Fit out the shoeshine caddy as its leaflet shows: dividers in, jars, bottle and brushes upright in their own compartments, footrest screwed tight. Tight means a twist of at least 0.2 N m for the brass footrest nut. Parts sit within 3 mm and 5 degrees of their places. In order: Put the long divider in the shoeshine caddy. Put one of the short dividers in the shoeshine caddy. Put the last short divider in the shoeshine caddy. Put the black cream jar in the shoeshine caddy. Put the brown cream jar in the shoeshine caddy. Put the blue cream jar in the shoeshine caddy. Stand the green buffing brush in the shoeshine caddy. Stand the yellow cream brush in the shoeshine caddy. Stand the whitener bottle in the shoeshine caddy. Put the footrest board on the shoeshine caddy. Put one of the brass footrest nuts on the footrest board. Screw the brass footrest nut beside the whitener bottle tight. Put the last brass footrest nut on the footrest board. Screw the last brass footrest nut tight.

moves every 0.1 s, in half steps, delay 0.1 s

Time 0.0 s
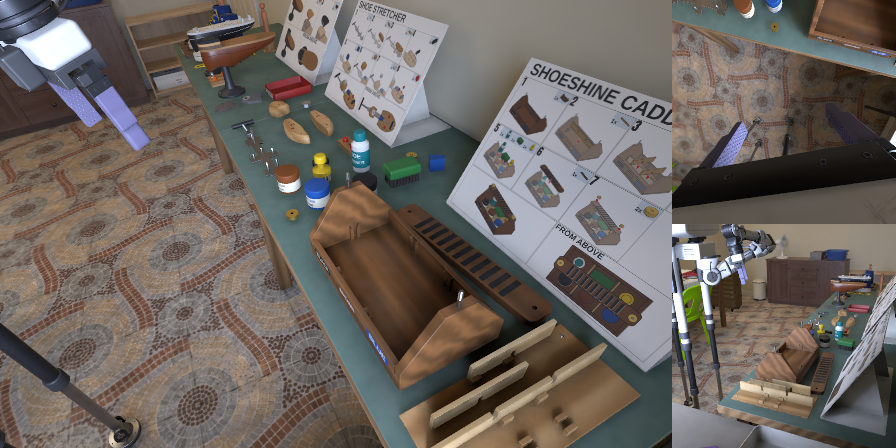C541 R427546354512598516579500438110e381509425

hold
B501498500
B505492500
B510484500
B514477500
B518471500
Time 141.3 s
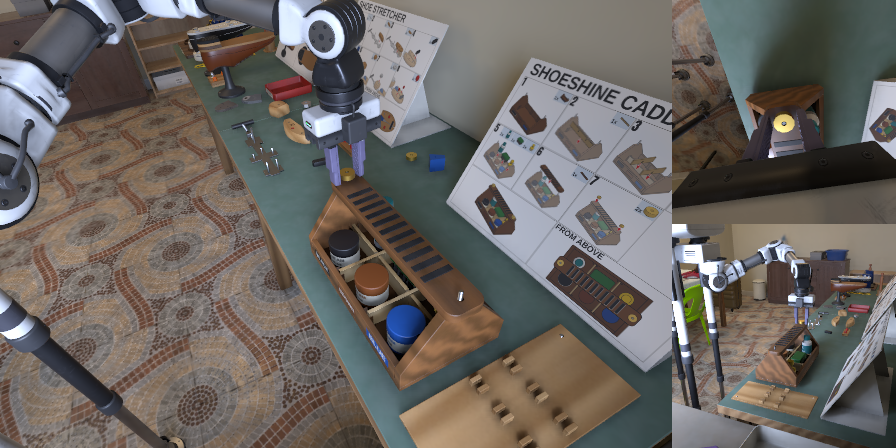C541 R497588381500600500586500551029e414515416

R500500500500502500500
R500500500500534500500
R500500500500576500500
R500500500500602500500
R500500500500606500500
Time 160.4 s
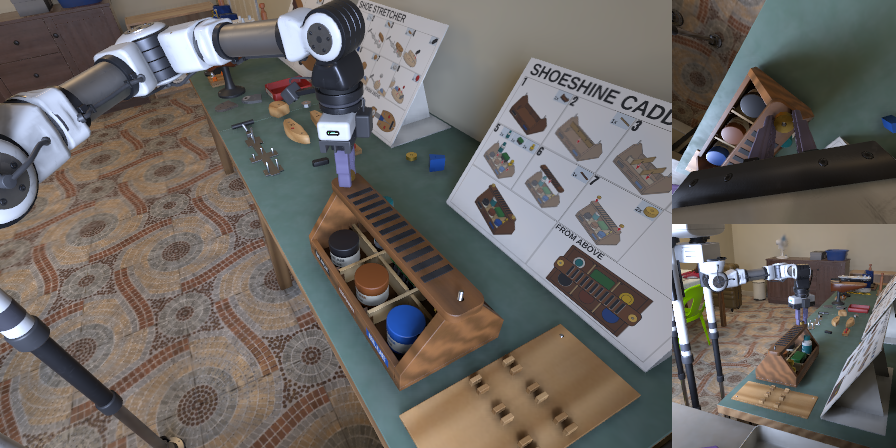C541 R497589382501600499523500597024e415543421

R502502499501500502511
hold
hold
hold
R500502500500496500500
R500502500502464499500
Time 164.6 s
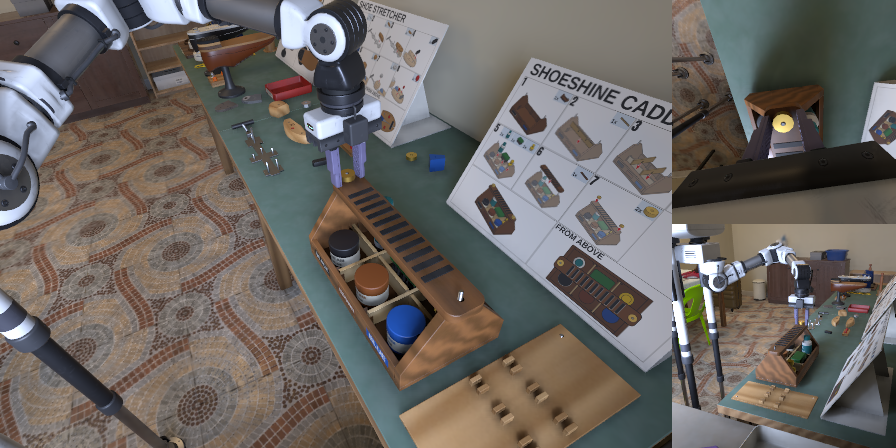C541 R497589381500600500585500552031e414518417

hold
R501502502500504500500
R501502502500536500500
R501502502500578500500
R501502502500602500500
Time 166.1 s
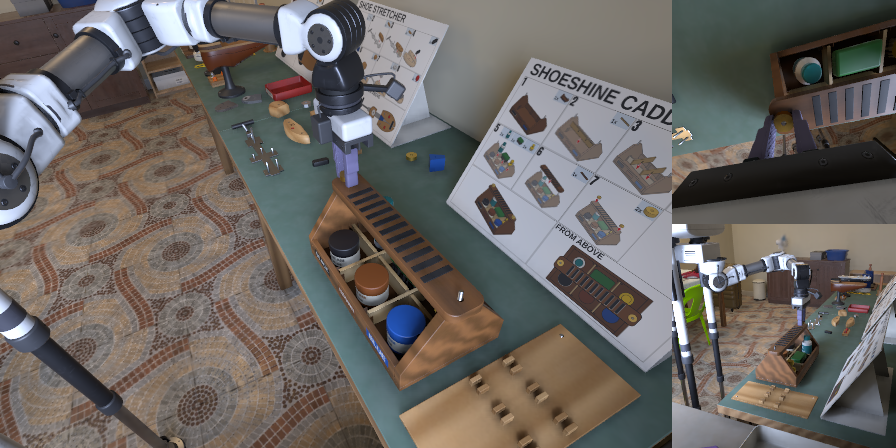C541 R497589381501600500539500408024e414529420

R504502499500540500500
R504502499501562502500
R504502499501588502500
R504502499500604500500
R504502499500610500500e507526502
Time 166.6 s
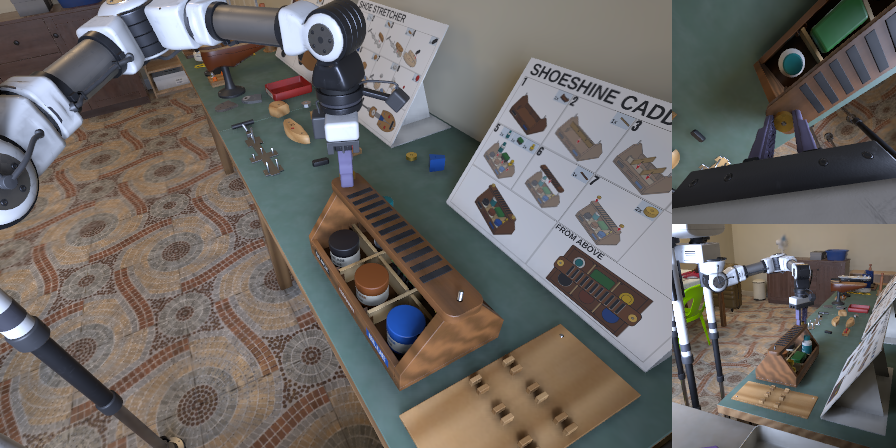C541 R497589381500600500490500401024e414531420

R504504499500610500500
R503504497498610501500
R503504497498610501500
R503504497498610501500
R503504497498610501500
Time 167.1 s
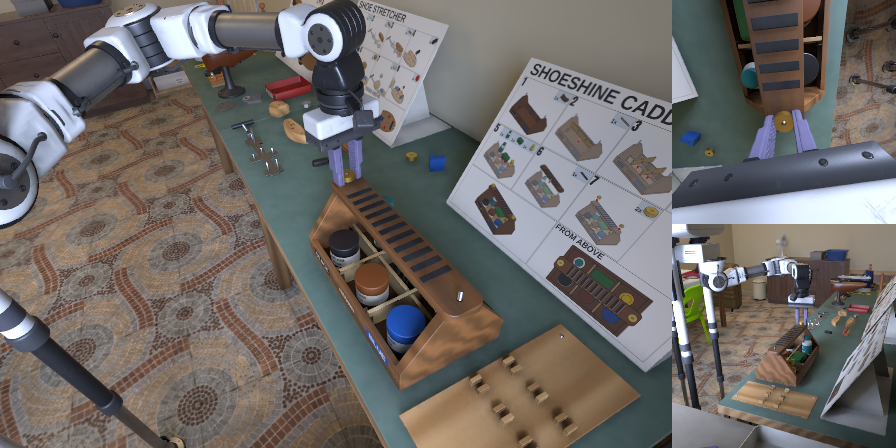C541 R497589382501600500412501453024e415536421

R503504497501610502500
R503504497501610502500
R503504497500610503500
R503504497498610501500e507520499
R502504499498610501500
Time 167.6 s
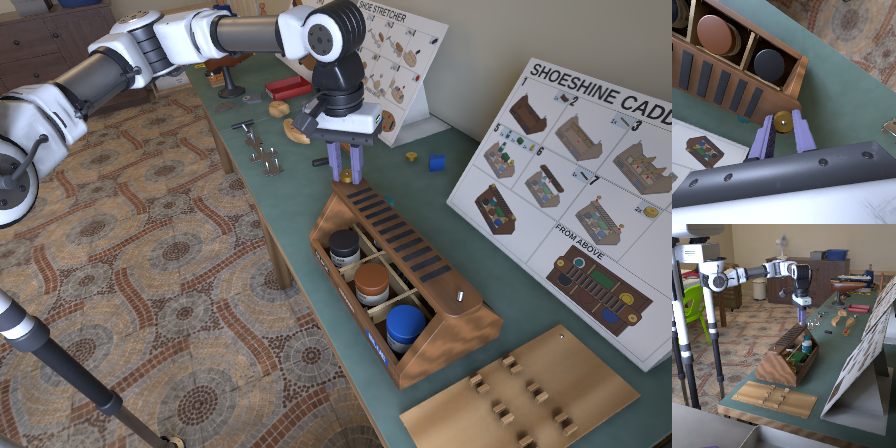C541 R497589382501600501412500547024e415539421

R502504499500588500500
R500500500500478500500
hold
hold
hold
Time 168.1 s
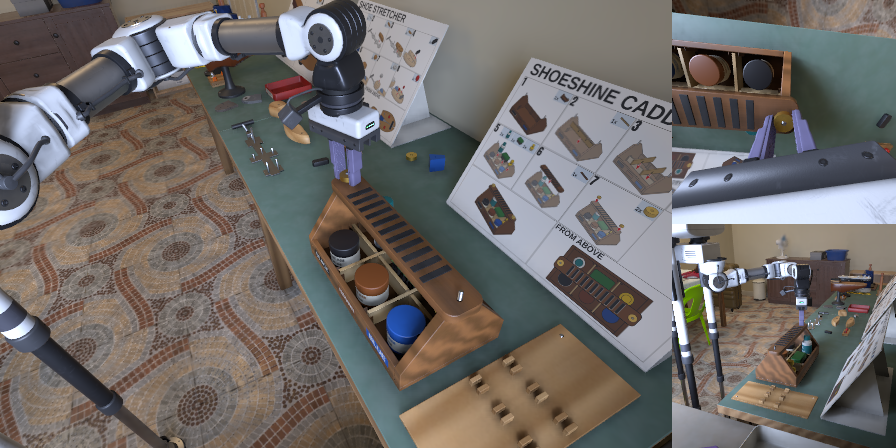C541 R497589382500600500429500571024e415540421

hold
R500500500500498500512
hold
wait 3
R500500500500500500500
R500496500
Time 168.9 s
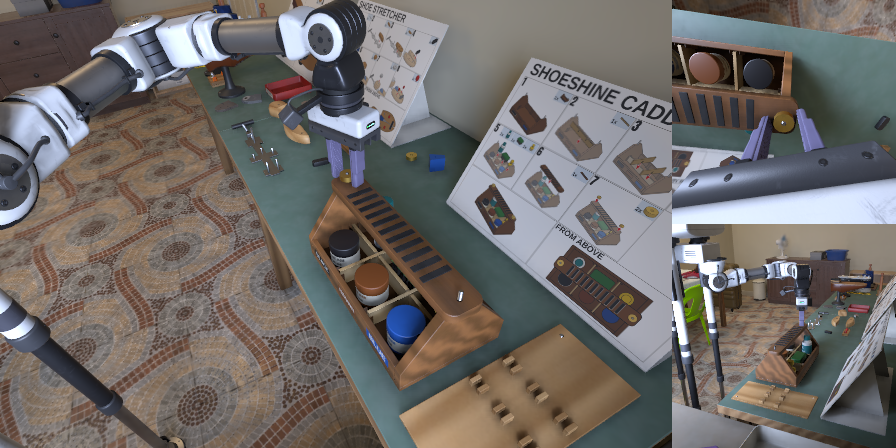C541 R497589382500600500428500570036e415540421

R500474500
R501450502
R502436499
R500438500e502456493
R500462500e501466494
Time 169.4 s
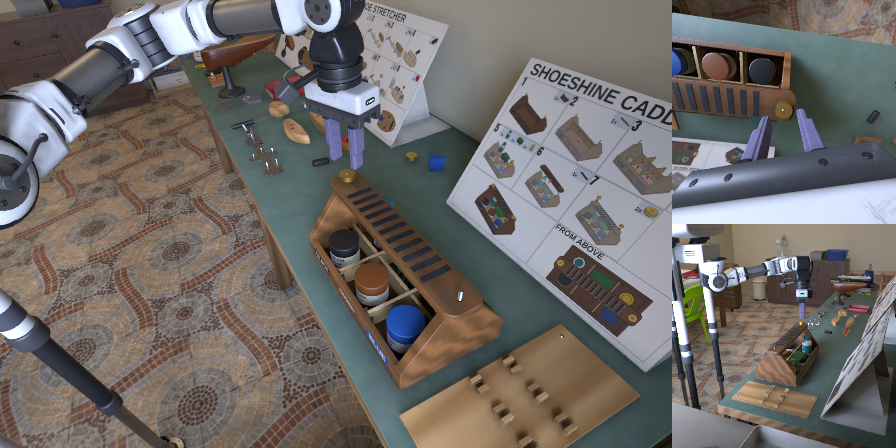C541 R497579381500600500429500570036e416536421

Re500486497
hold
hold
R502504506499492498509
R507506512495484497500
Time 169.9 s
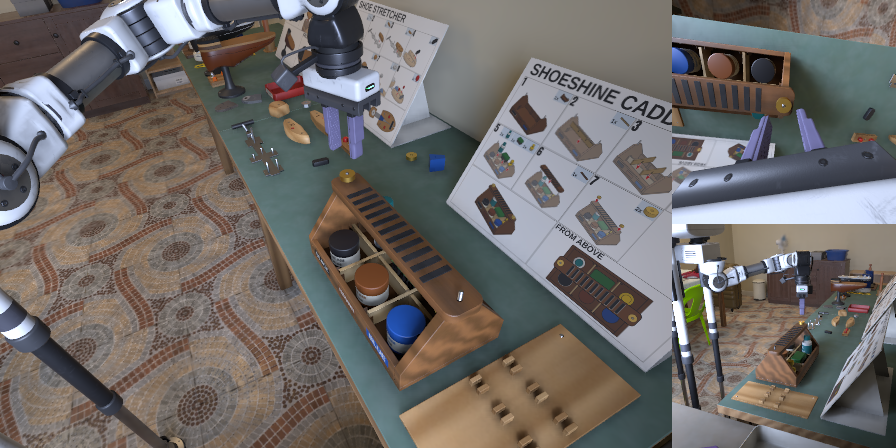C541 R497575382500600500428500570036e415531420

R511510520493476495500
R513514525493470495500
R516516529492466494500
R516516529491464492500
R516516529491464492500
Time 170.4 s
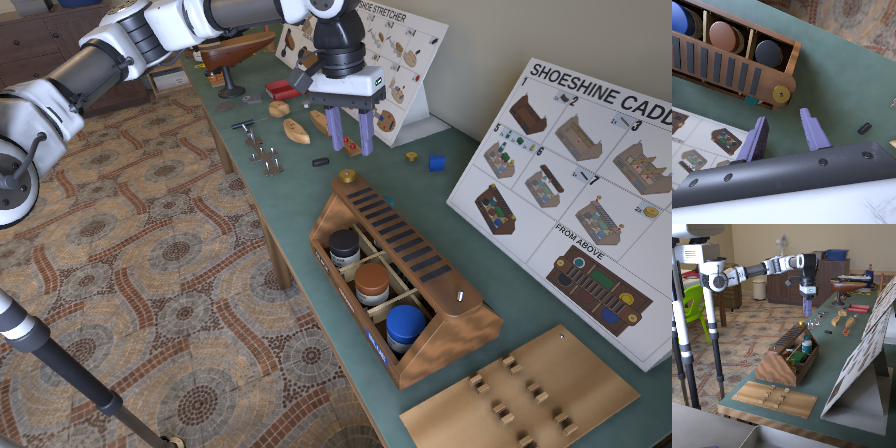C541 R500579388506600494413508549045e413534421

R517516530491464495500
R517516530491464495500
R517516530491462492500
R517514530491462492500
R517514530492464494500
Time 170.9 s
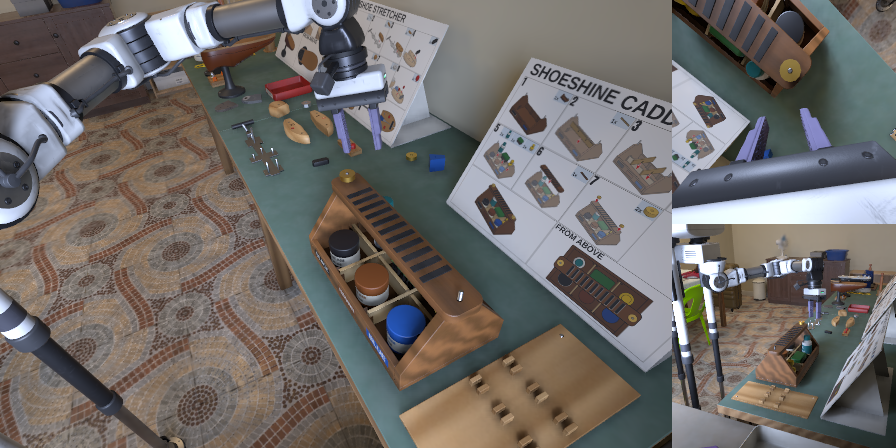C541 R505583395515598489403516516045e409539422

R517516530492464494500
R517516530491464492500
R517514530491464492500
R518514532491464492500
R518516532489464493500
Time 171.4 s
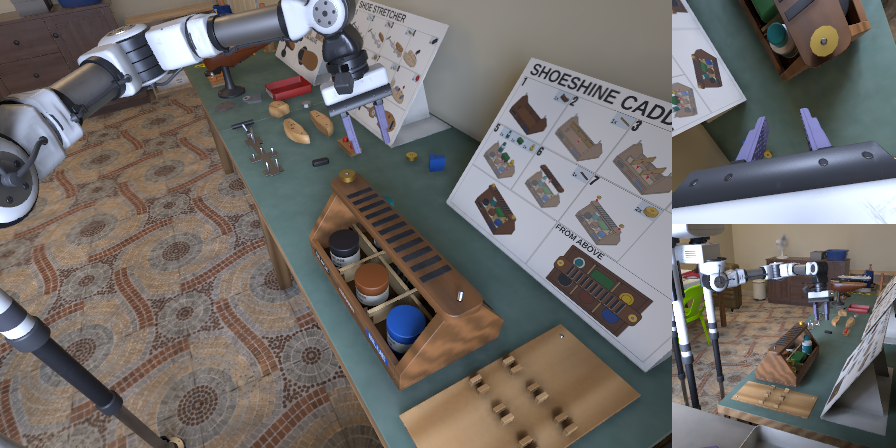C541 R510586404525596487404522482045e406543423

R515516531491464495500
R515516531492464494500
R517514530492464494500
R518514532491464492500
R518514532491462492500
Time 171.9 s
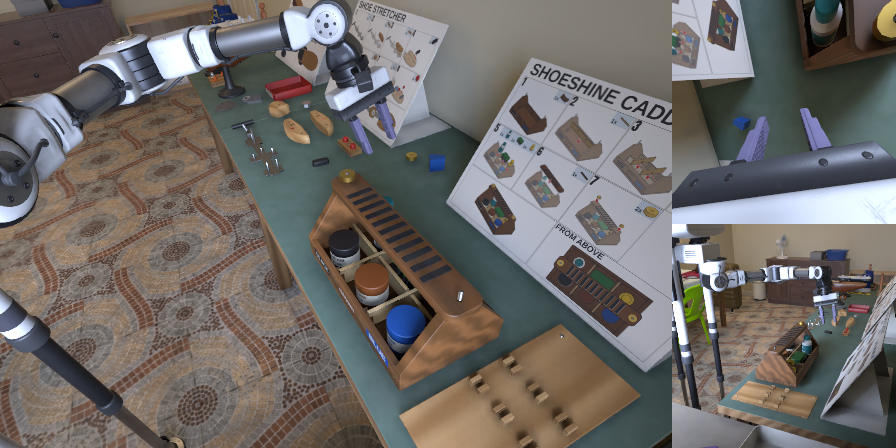C541 R514591412534593489417524450045e404547424

R517516533491462492500
R517516533492464494500
R517516533492464494500
R517514533492464494500
R514514533491464492500
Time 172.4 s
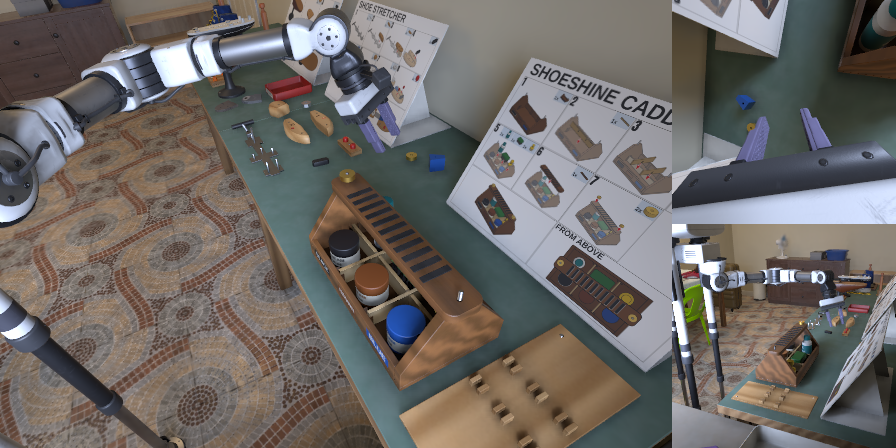C541 R519595420543590494440523423045e403551424

R515514534491464492500
R515516534491462492500
R517516533491464495500
R517514533492464494500
R517514533492464494500
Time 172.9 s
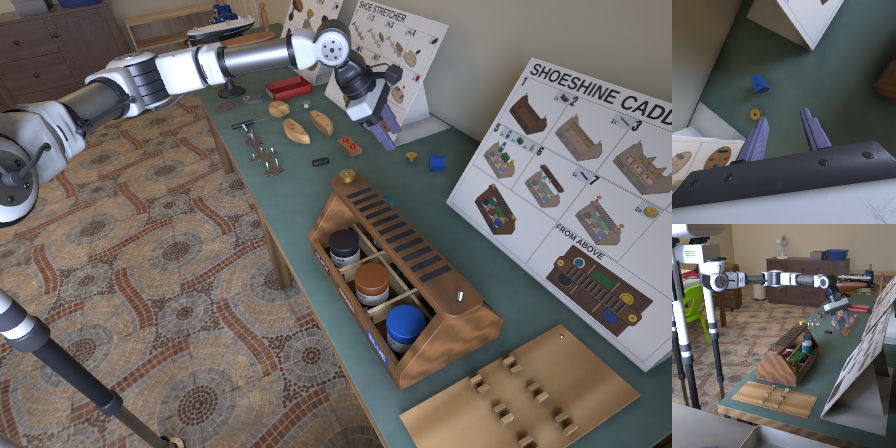C541 R523599430549587501470518406045e403554423

R515516531491464492500
R515516534491462492500
R515514534492462494500
R515514534492464494500
R514514533492464494500
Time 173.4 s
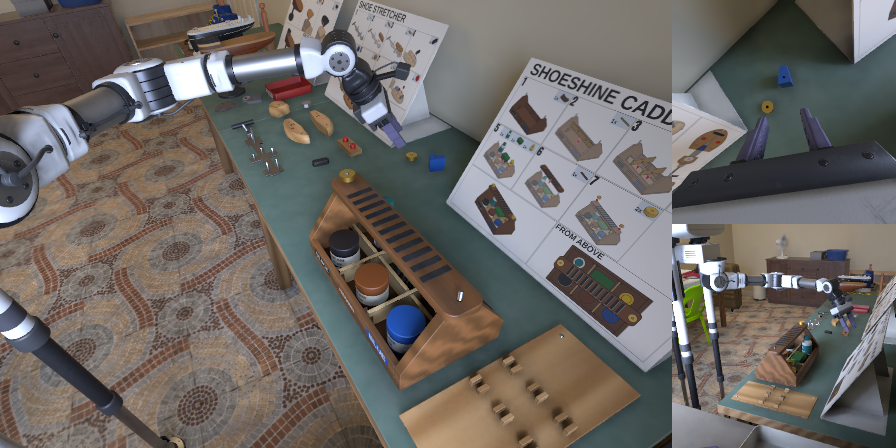C541 R527602438552585512505511401045e406557423

R514516533491464492500
R513514531492466494500
R510514528493470495500
R508508522495476497500
R506506516495484497500
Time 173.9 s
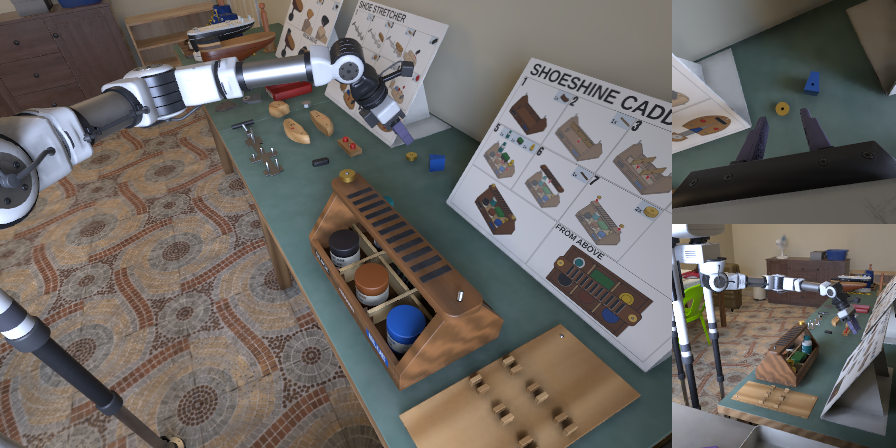C541 R530606446551583521534502406045e410559422

R505504509497492497500
R503502503
hold
hold
R504514502
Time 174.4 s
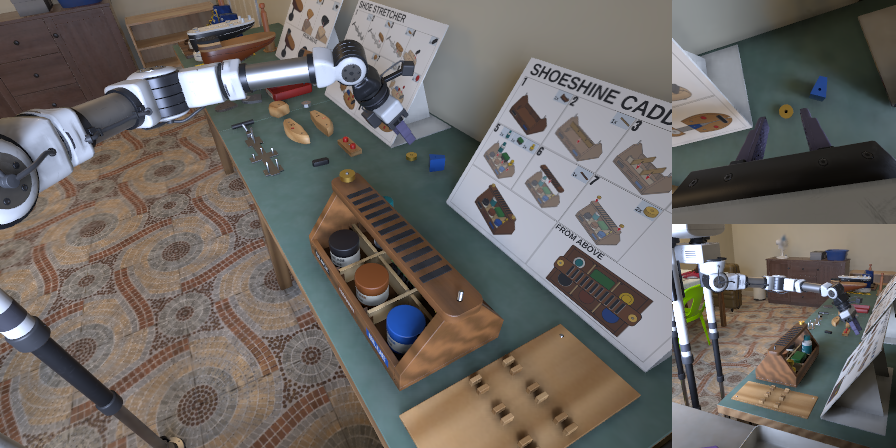C541 R531607448552583522540500408045e411560421

R511528504
R516544507
R518550509
R518548506
R514542504
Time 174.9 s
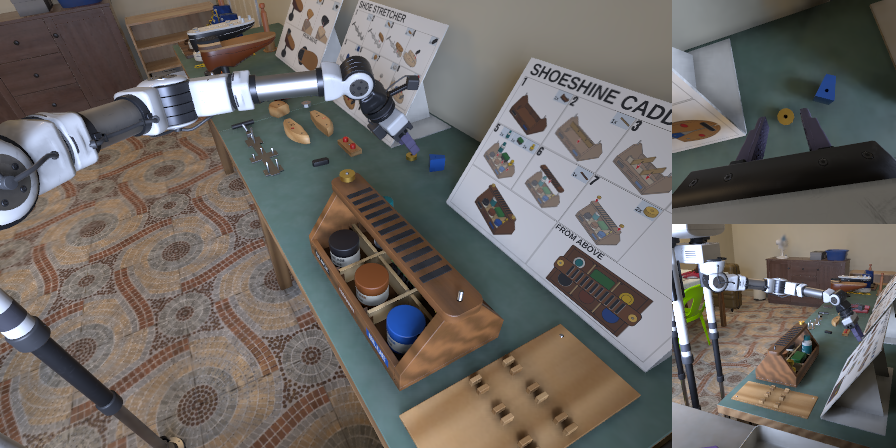C541 R535616449552583522539500408045e415564420

R511532504
R505522503
R503512500501500502500
hold
hold
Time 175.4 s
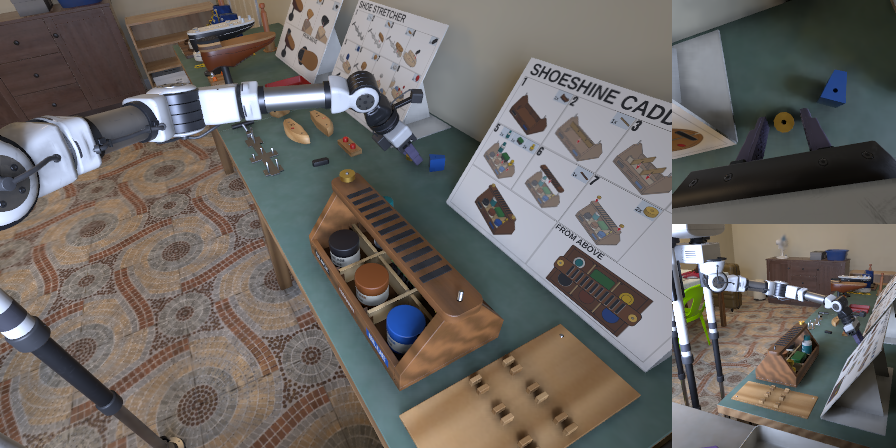C541 R537623450551583522540500408045e418567418

hold
R500500500500500500460
R500500500500500500460
R500500500500500500460
hold
R500500500500500500465
hold
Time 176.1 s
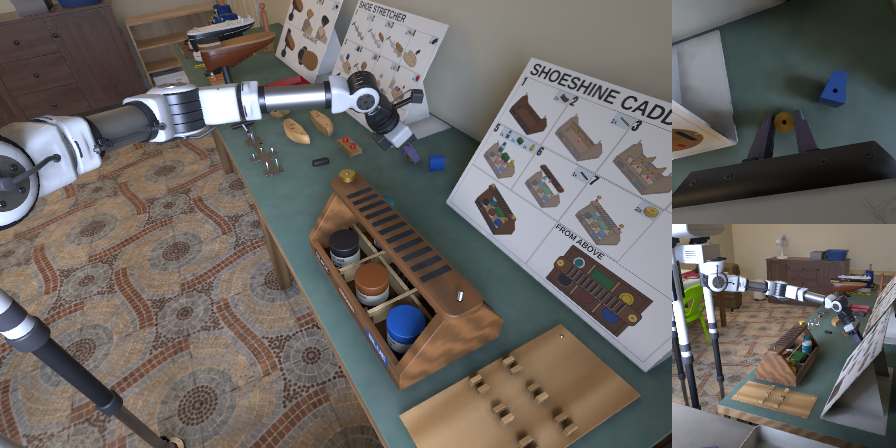C541 R537623450551583522540500408026e418567418

R500488500
R500466500
R500438500
R499418498
R500406487
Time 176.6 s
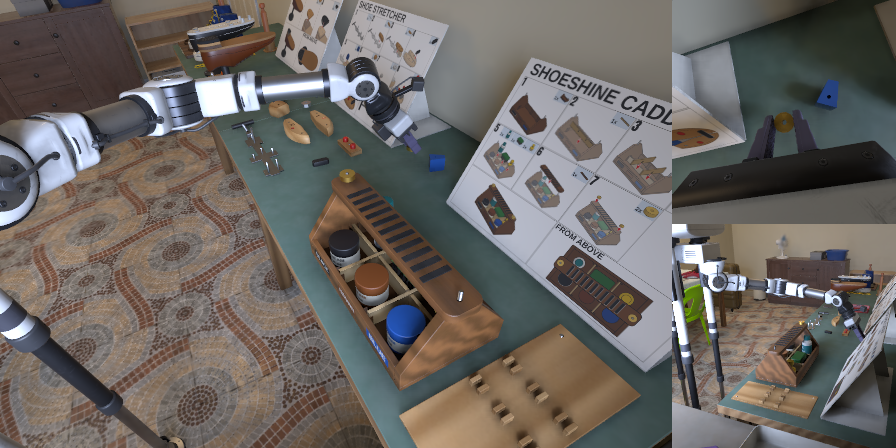C541 R537614450551583522540501408025e418564419

R499402470499504498500
R499406452499508498500
R497412440500510500500
R499424426500512500500
R499438413500512500500
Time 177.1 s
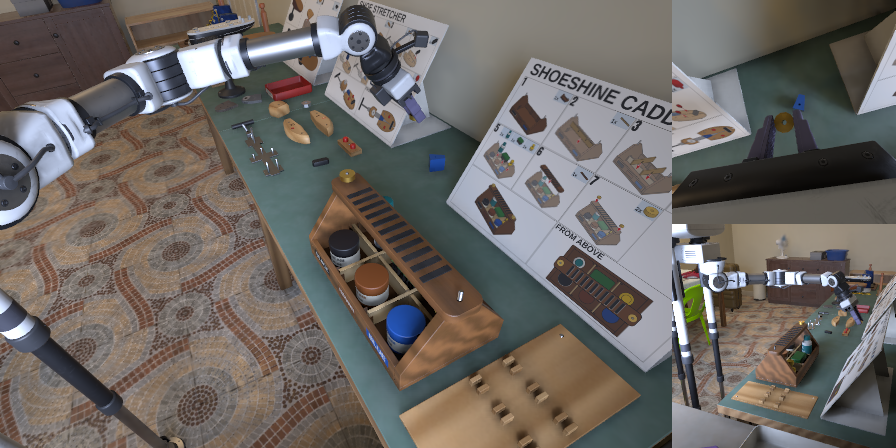C541 R536589439553583520534500406025e415552421

R497458402498512501500
R496478394498510501500e501492502
R495492393500510500500
R495498390500510500500
R495498390500510500500
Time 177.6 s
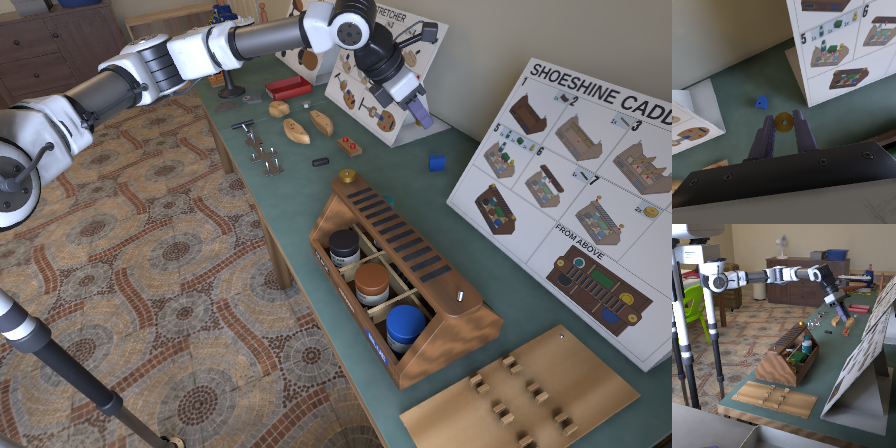C541 R535582412554583514525500403025e415548422

R497500389498510501500
R497502389498512501500
R495502390500512500500
R495500390499510498500
R496498392499510498500
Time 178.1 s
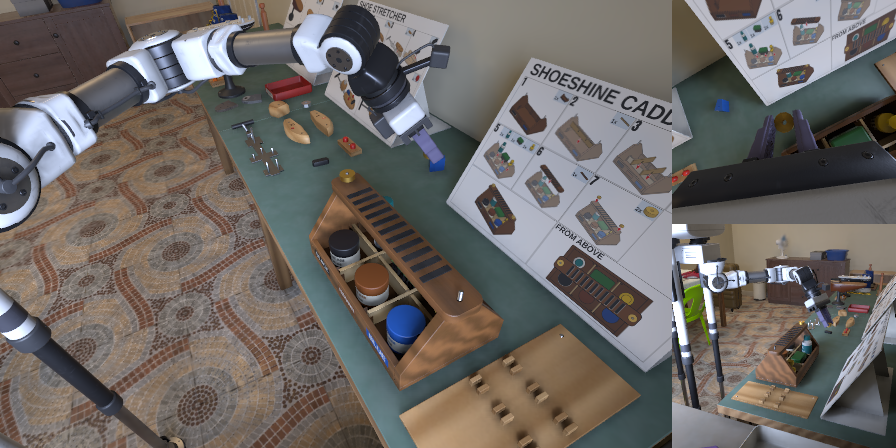C541 R533582383555583509515500401025e420546420

R495500390500510500500
R495500390500510500500
R495500390500510500500
R495500390498512501500
R495498390498512501500
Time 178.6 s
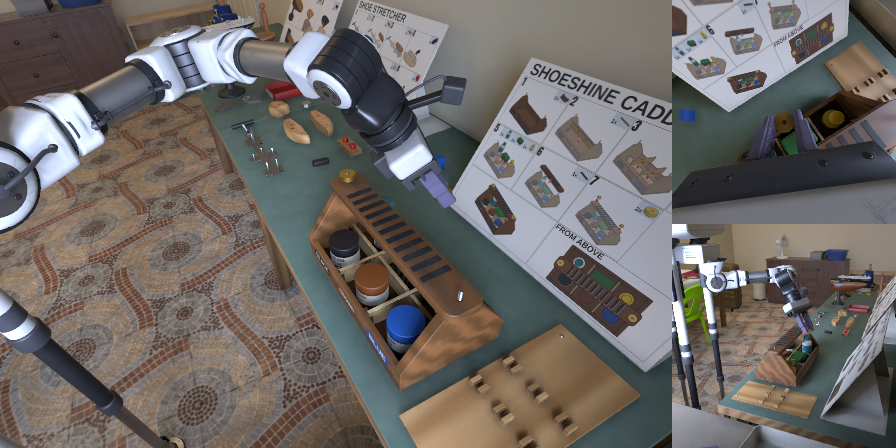C541 R532582354556583504506500400025e432544415

R495494390500510500500
R495484393500510500500
R496468397499510498500
R496464407499510498500
R497474420500510500500
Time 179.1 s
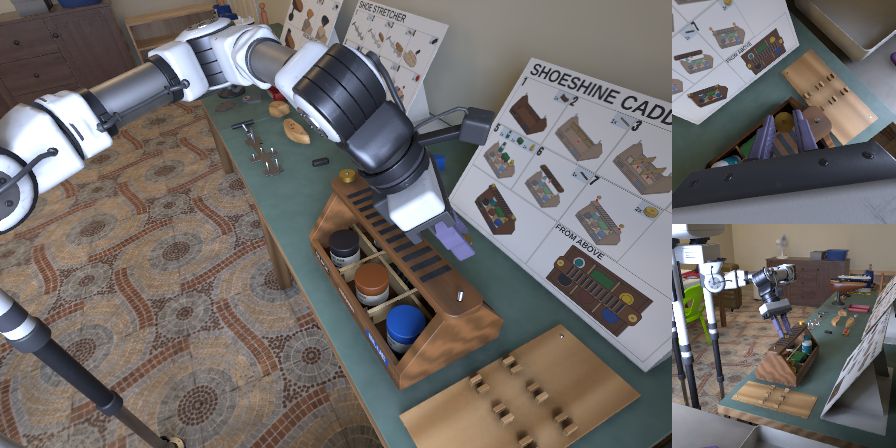C541 R530577326556583498497500400025e448540405

R498496444
R500520474
R501528494
R500518500
hold
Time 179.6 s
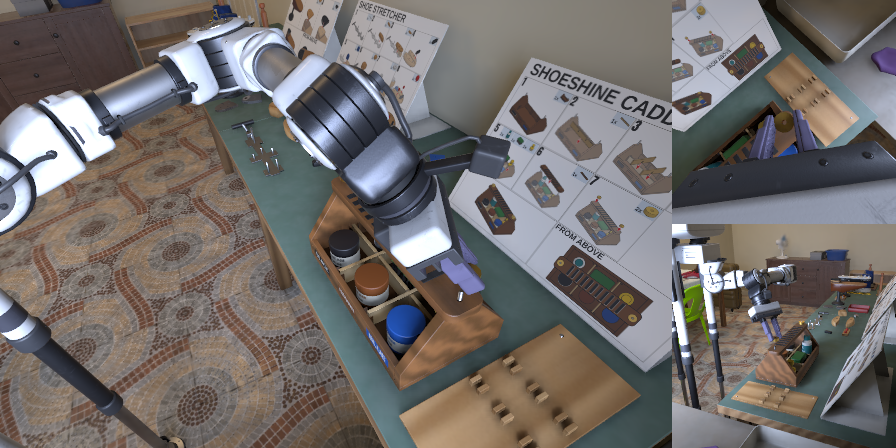C541 R530579316556583496493500400025e455539398

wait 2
R497500500
R494504499499502498500
R493506501
R496510501
R497512500
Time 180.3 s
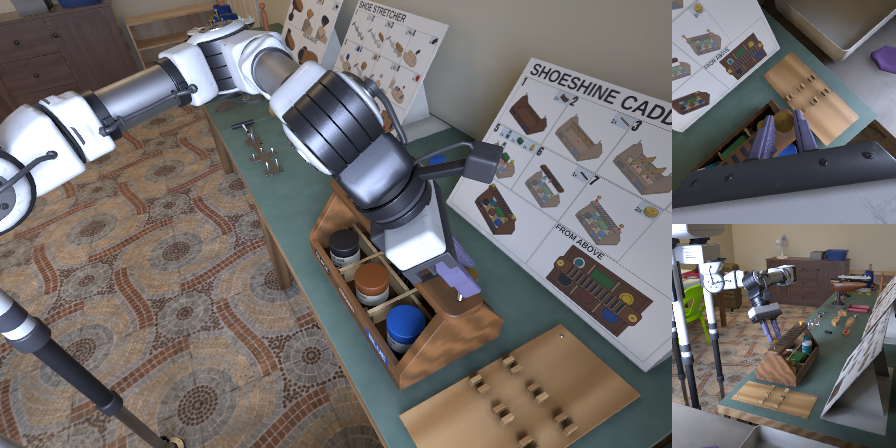C541 R529580316557582495492499400025e454541399

R500512500
R500512500
R500512500
R500512500
R498510501
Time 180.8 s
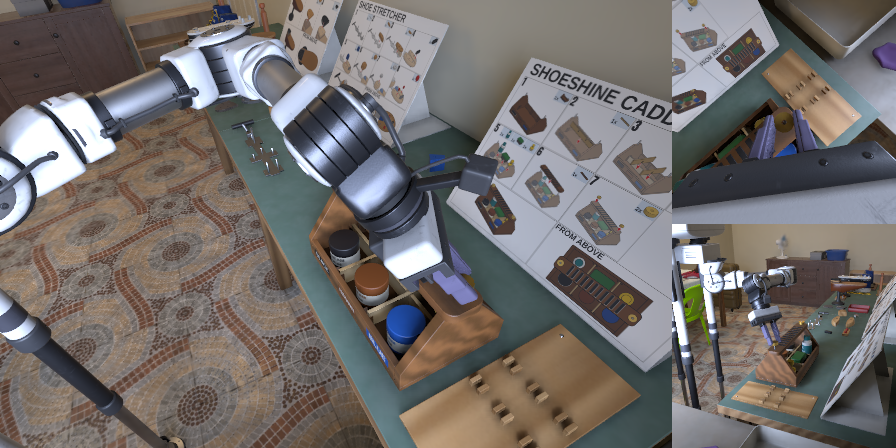C541 R529583316557582495492499400025e454542399

R498510501
R499512498
R499512498
R497512500
R497512500
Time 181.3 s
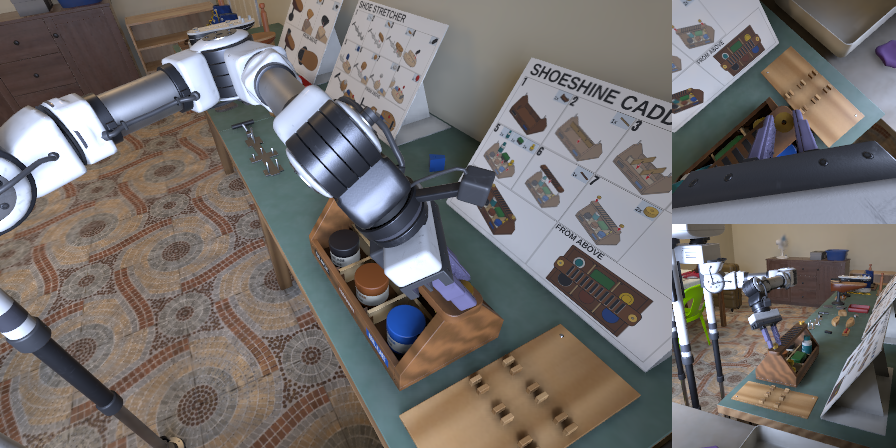C541 R529586316557582495493499400025e454544400

hold
R497500500
hold
hold
hold
hold
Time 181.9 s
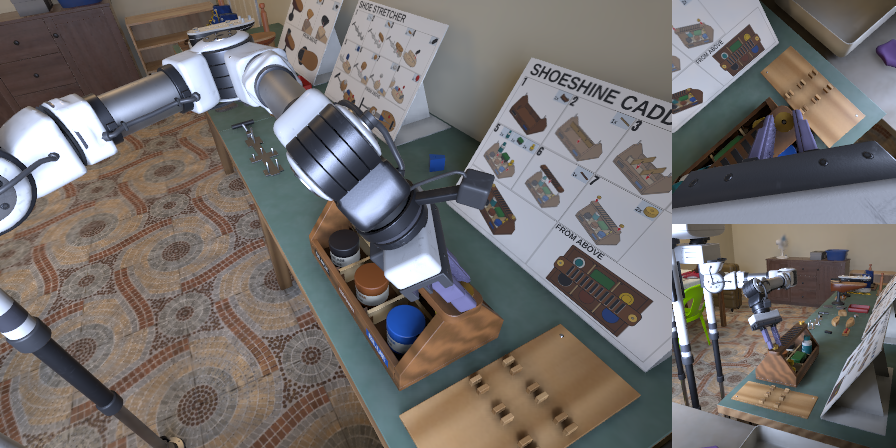C541 R529587316557582495492499400025e454544400

hold
R497500500501500502513
hold
hold
hold
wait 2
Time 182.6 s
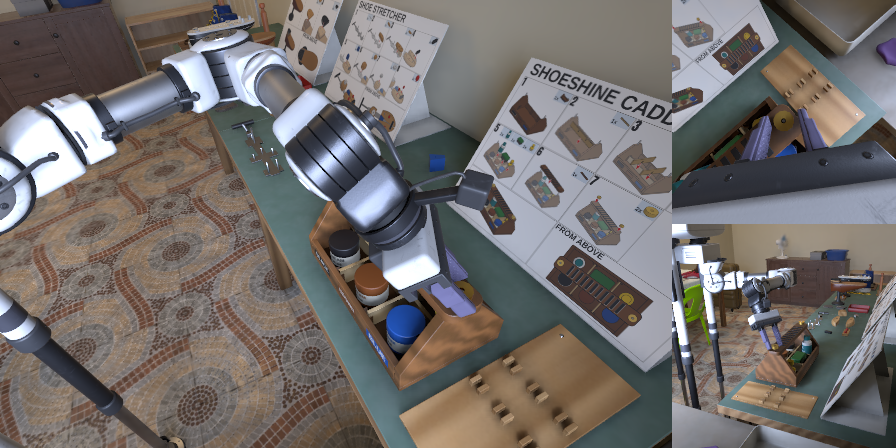C541 R529587316557582496492500400038e454544399

R500498500499500506500
R500496500500500513500
R501496502502500519500
R500498500503500526500
R498500501503500532500
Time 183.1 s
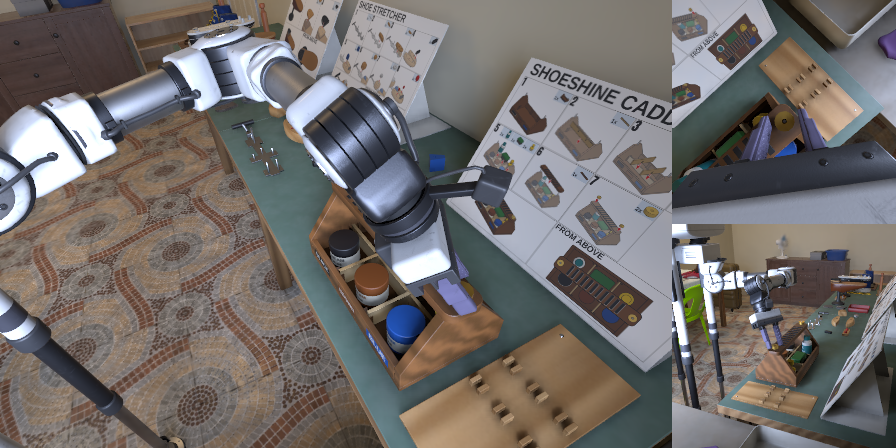C541 R529586316548588496492500400038e456542398

R497500500502500534500
R497502500502500534500
R497504500504500533500
R497504500503500532500
R497504500503500532500
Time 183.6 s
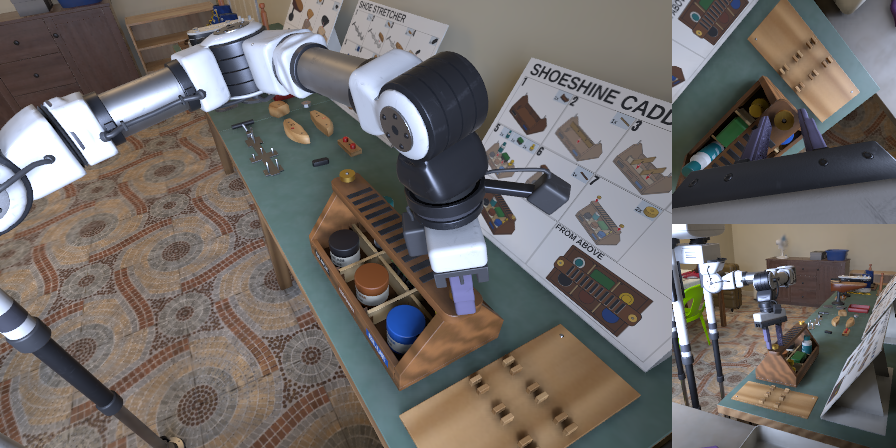C541 R528586316519598499492500400038e462540390

R498506501502500527500
R498506501502500522500
R498504501501500514500
R498502501501500507500
hold
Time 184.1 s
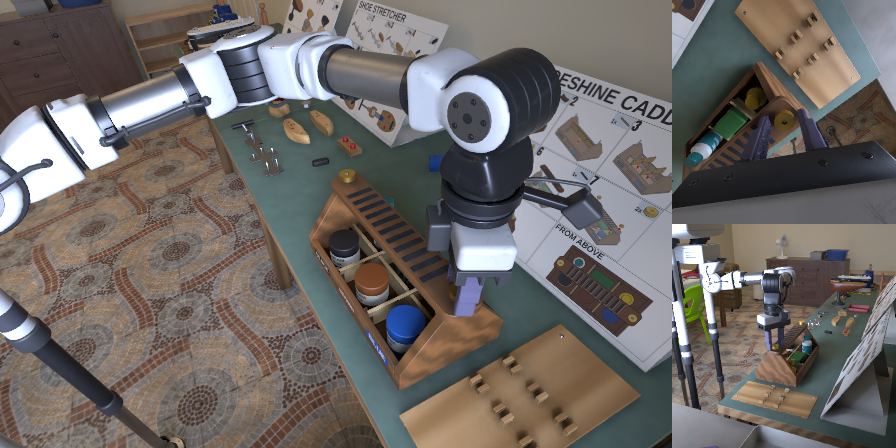C541 R528587316500600500492500400038e467540383

R500500500
hold
R500498500500476500497
R500500500502434499500
R500500500502404499500
R500500500502394499500
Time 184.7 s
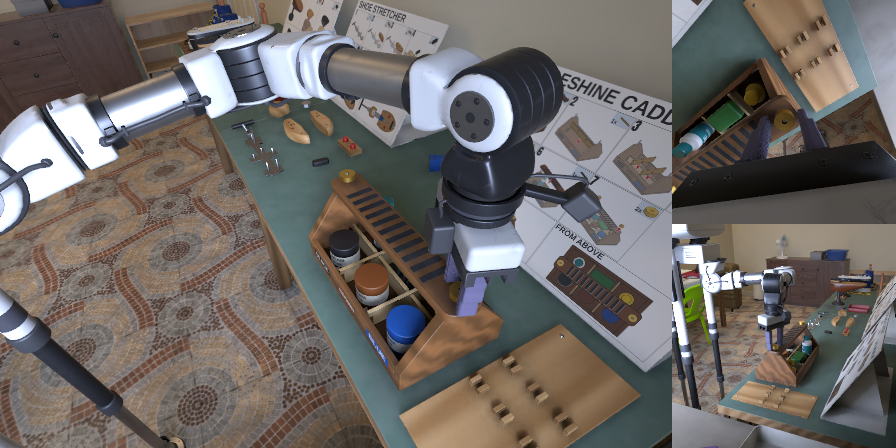C541 R528587316499600500514500401036e467539383

R500500500500392500500
R499500498500392500500e500498500
R500500500502394499500
R500500500502394499500
R500500500502416499500
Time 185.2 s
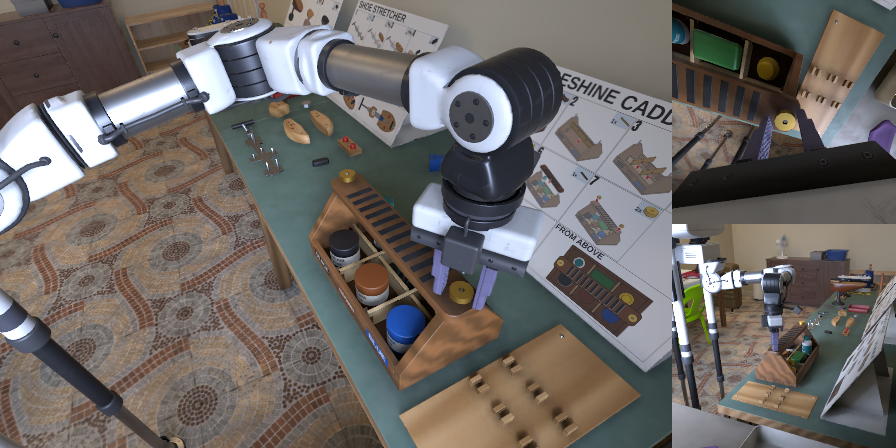C541 R528587316499600500590501456035e467537383

R500500500500458500500
R499500498500488500500
hold
hold
hold
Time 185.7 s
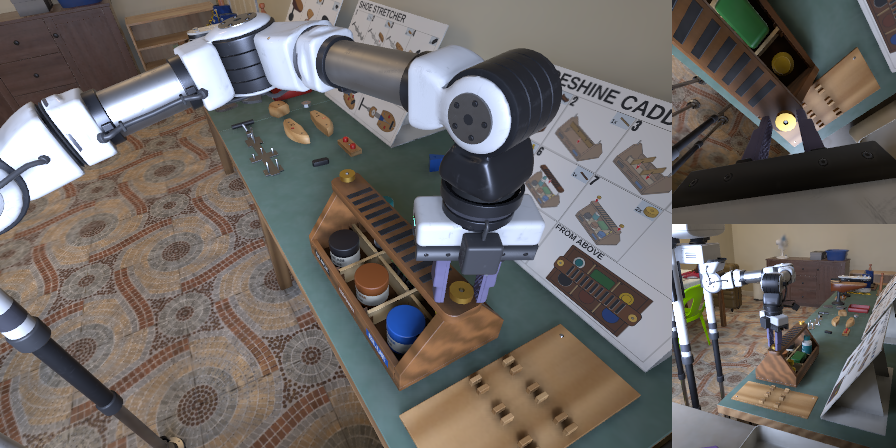C541 R527587316500600500600500493035e467536383

R502500499500500500465
hold
R500500500
hold
hold
hold
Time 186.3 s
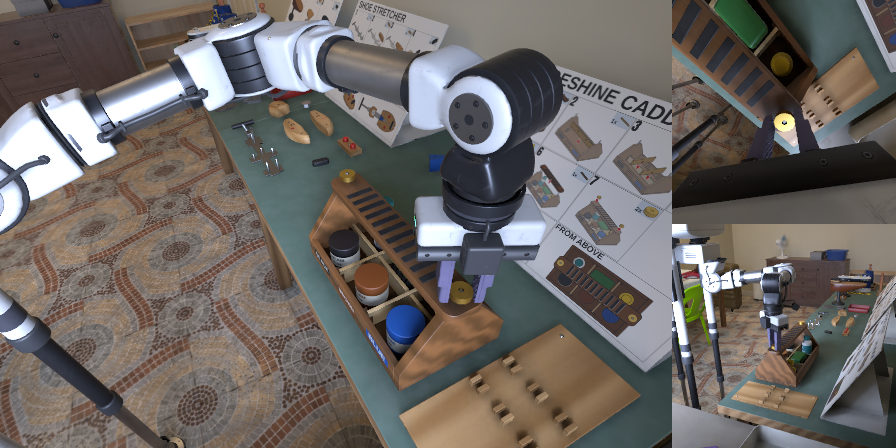C541 R528587316500600500600500493026e467536383

R498500501498524501500
R498500501500568503500
R498500501500600503500
R498500501500612503500
R498500501498612501500e501518502
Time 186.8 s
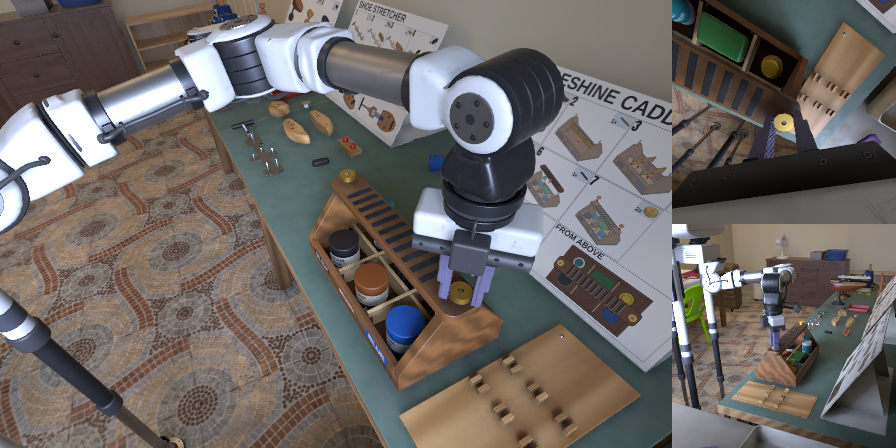C541 R528587316500600500588500453025e467537383

R498500501498612501500
R498500501500612503500
R498500501501612502500
R498500501500612500500
R498502501498612501500
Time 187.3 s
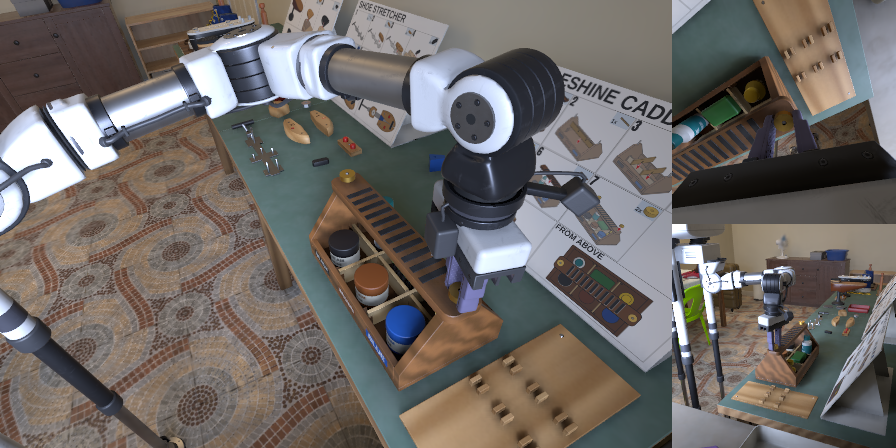C541 R528587316500600500506500400025e467539383

R498502501500612503500
R498502501500612503500
R500502500498612501500e502510499
R498502501498612501500
R498502501498612501500
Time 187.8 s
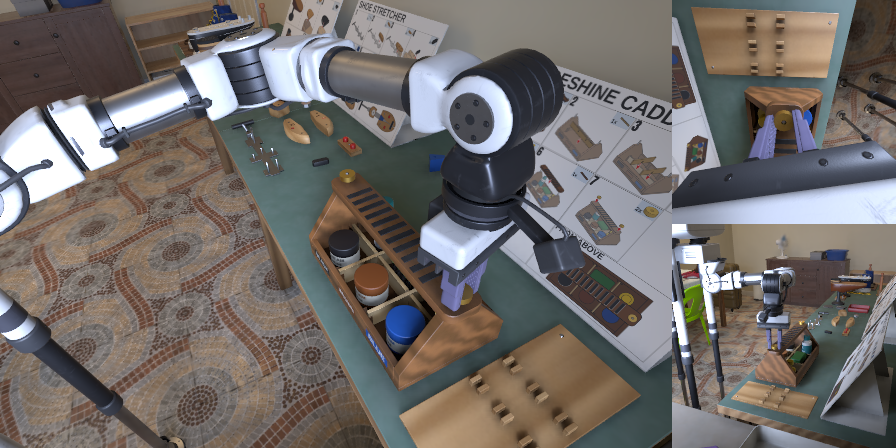C541 R528587316500600500418500443024e467541383

R500502500498612501500
R499502498500612503500
R497502500500612503500e503512497
R497502500500612503500
R497502500498612504500
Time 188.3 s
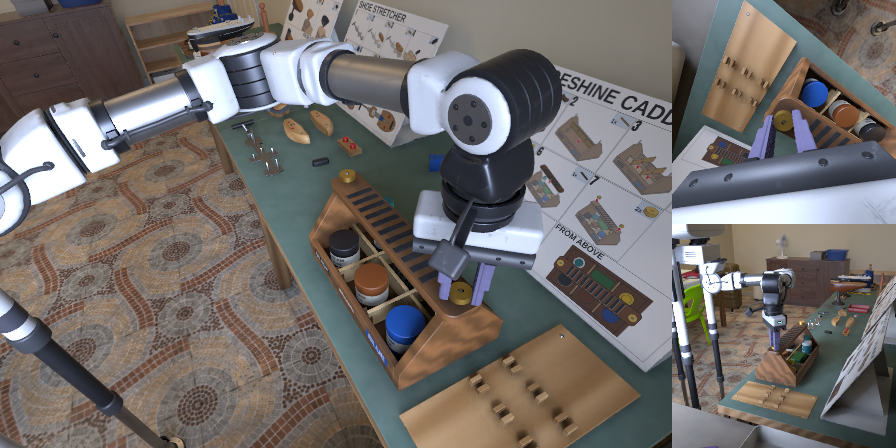C541 R528587316500600500408500540024e468542383

R497502500500612503500
R497502500500612503500
R497502500500612503500
R497502500500612503500
R497502500500612503500e502510499
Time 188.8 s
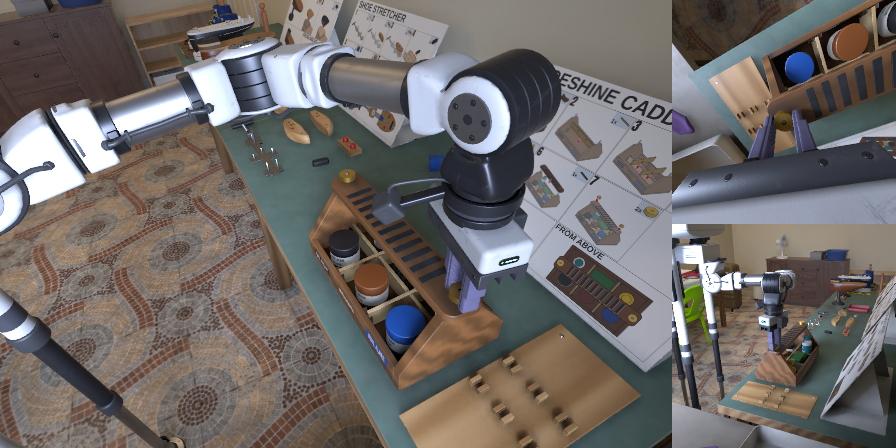C541 R528587316500600500486500599024e468543383

R497502500500612503500
R498502501501588502500
R498502501501546502500
hold
hold
